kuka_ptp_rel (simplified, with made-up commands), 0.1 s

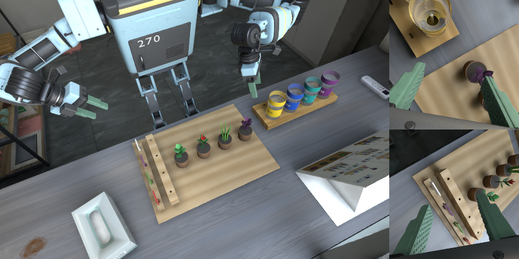R joints 47 75 -10 121 115 -89 55, 367 -313 284, 0 58 -81, 25 79 56, 56. L joints 99 48 -76 122 69 -104 -63, 461 237 218, 25 18 -95, 74 -67 7, 71. Torso joints 454. Base. Camera 960 -185 841, -56 18 -81, 40 91 -7

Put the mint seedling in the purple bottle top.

R: PTP_REL {A1 0.22, A2 0.01, A3 0.04, A4 0.05, A5 0.08, A6 -0.08, A7 0.12}
L: PTP_REL {A1 2.38, A2 -3.60, A3 -3.71, A4 0.93, A5 -1.85, A6 0.13, A7 1.15}
L: GRIP(68.4)
